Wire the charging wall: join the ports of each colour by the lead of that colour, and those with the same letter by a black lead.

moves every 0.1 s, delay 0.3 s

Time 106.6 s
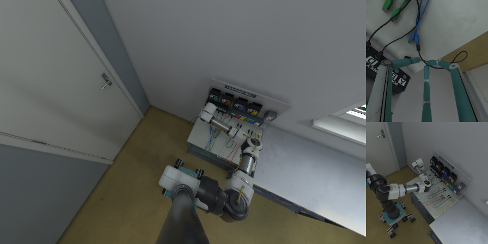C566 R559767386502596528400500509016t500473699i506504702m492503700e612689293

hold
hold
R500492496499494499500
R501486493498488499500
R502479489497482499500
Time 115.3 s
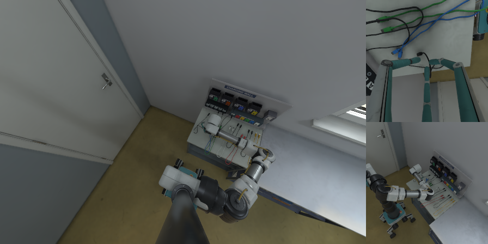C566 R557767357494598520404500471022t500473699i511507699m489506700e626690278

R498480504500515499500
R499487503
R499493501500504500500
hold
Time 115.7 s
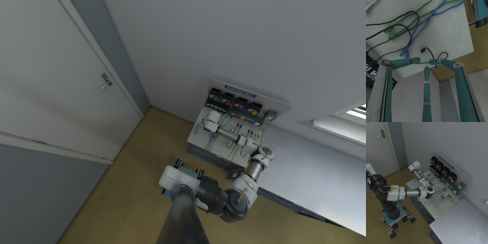C566 R557758360499598521400500495022t500473699i511507699m489506700e624689282

hold
hold
Ri494497500m506497500
hold
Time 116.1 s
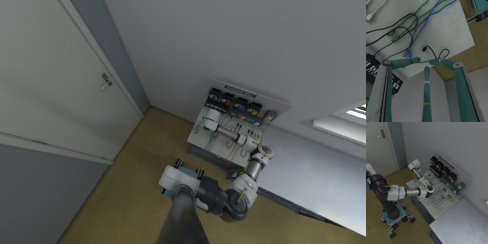C566 R558756360500598521400500500022t500473699i511507699m489506700e624688282

Ri496497500
hold
hold
hold
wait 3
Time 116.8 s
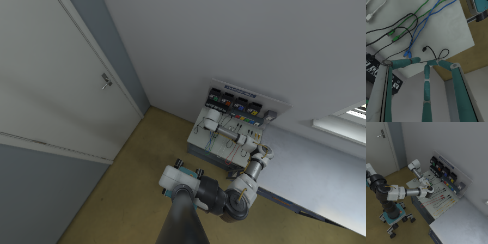C566 R558756360500598521400500500014t500473699i506503700m494504700e624688282

R499508510498500500500t500505500i501501500m499501500
R500517521496500500500
R500528533494500500500t500505500
R501534539493500500500t500505500
R501537540492500499500t500505500
R501538538493500499500t500505500
R501536528495500499500t500505500
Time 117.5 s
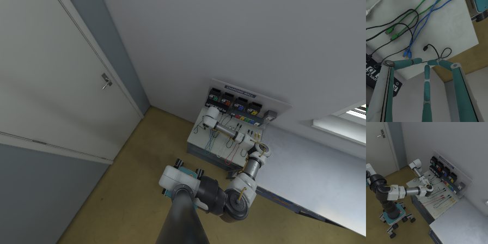C566 R558761366500599517400500500012t500479699i507504700m493504700e619689286

R501534516t500505500
R500531506t500505500
R500530501t500505500
R499529500t500506498i491495497m508495497e493511499
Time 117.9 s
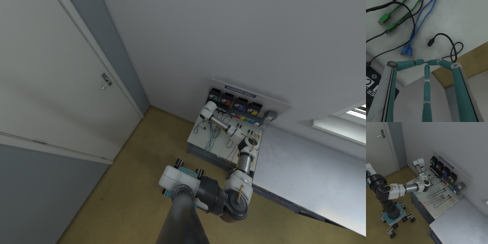C566 R559775379500600507400500500007t500486699i507504700m493504700e606693296

R498527498t500501500i500500499m499500500
R494521489i502501501
R489514478i502501501
R486506468500501500500
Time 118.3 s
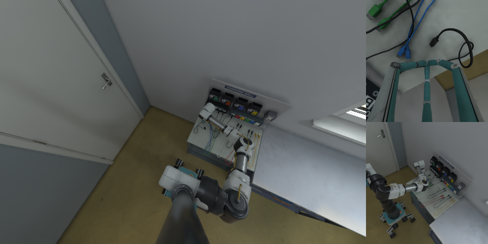C566 R559786380500600507400500500000t500493698i505503699m495503699e603697296

R483502462
R483500460
R482500459
R483500458i500501500
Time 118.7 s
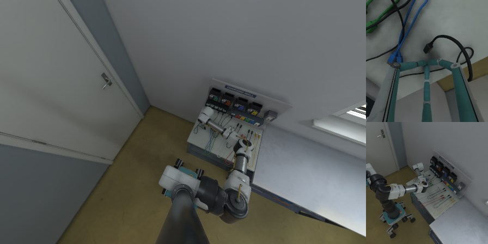C566 R556791372500600507400500501004t500492699i507504700m493504700e606700291

R484499458e514505484
R485499458i501501500
R486499458
R485500458
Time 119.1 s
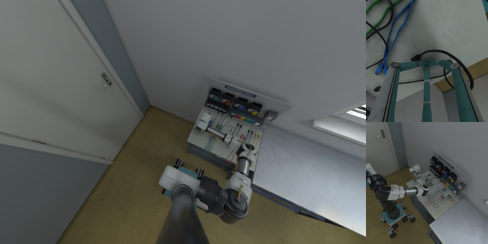C566 R550791359500600507400500501003t500492699i506504699m493504700e611703285

R485499460
R486499464
R489499470
R493499481
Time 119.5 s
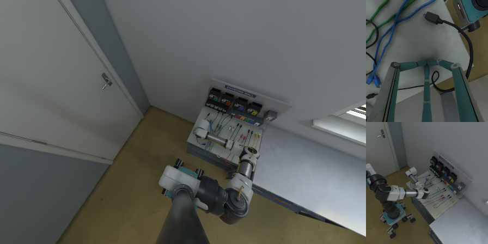C566 R546791346500600507400500501004t500492699i507504699m493504700e614705281

R496499490
hold
hold
hold
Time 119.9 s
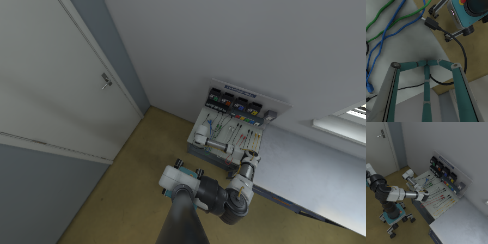C566 R542791336500600507400500501004t500492699i507504699m492504700e615707277

hold
hold
hold
hold
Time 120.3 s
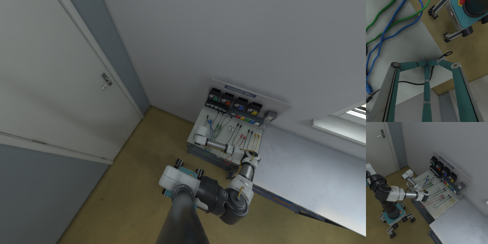C566 R542791335500600507400500501004t500492699i507504699m492504700e616708277

hold
hold
hold
hold
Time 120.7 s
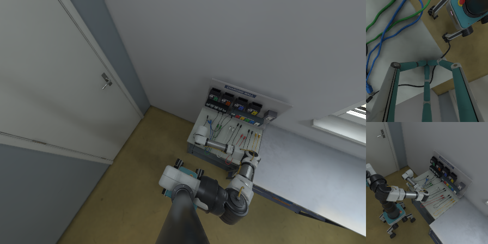C566 R542791335500600507400500501004t500492699i507504699m492504700e616708277

hold
hold
hold
hold
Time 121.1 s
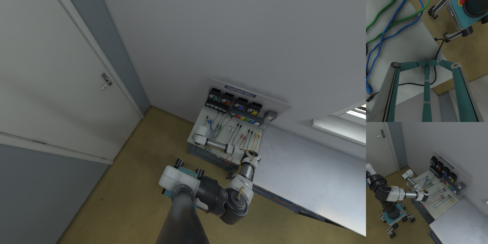C566 R542791335500600507400500501004t500492699i507504699m492504700e616708277

hold
hold
hold
hold
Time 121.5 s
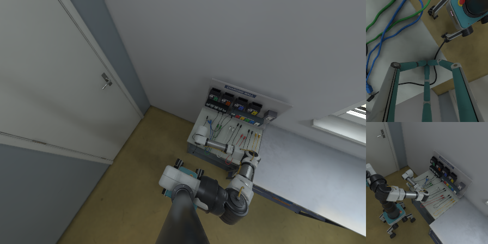C566 R542791335500600507400500501004t500492699i507504699m492504700e616708277

hold
hold
hold
hold
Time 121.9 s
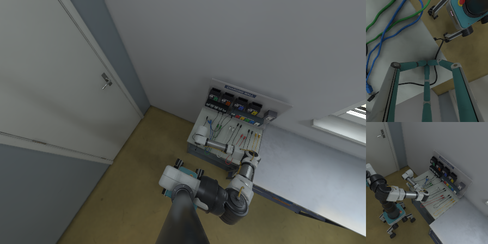C566 R542791335500600507400500501004t500492699i507504699m492504700e616708277

hold
hold
hold
hold
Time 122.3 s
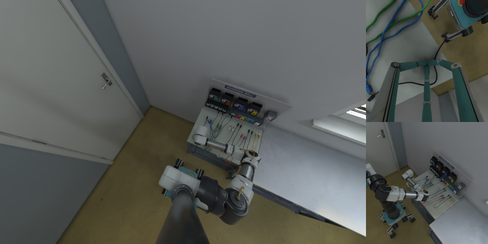C566 R542791335500600507400500501004t500492699i507504699m492504700e616708277

hold
hold
hold
hold
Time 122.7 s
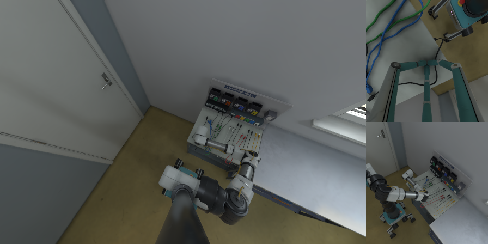C566 R542791335500600507400500501004t500492699i507504699m492504700e616708277

hold
hold
hold
hold
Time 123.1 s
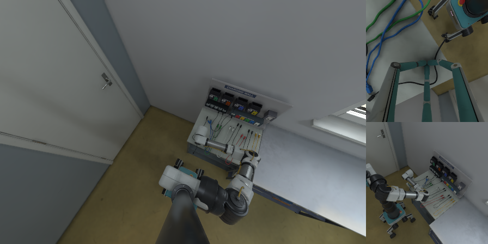C566 R542791335500600507400500501004t500492699i507504699m492504700e616708277

hold
hold
hold
hold
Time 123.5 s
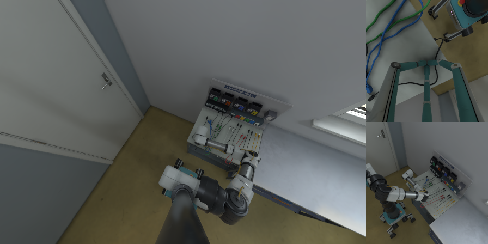C566 R542791335500600507400500501004t500492699i507504699m492504700e616708277

hold
hold
hold
hold
